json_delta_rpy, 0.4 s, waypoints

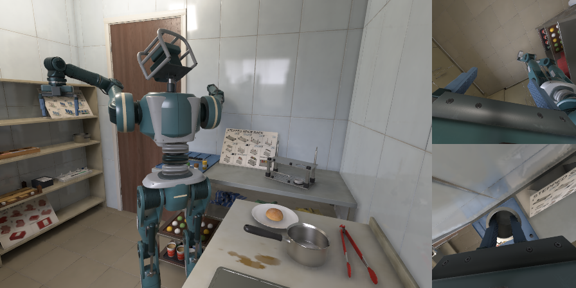R 608 -512 385, 10 -23 -97, -91 -41 0, 27. L 154 472 425, 0 0 -100, 0 -100 0, 110. Base. Camera -1021 255 519, 88 -42 -22, -43 -90 3

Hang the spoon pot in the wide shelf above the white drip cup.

{"right": {"position": {"x": -0.1, "y": 0.1, "z": 0.3}, "rotation": {"roll": -0.1, "pitch": -0.1, "yaw": 0.0}, "grip": 0.32}, "left": {"position": {"x": -0.2, "y": -0.1, "z": 0.1}}, "base": {"forward": 0.0, "left": 0.5, "turn_left": -0.2}}
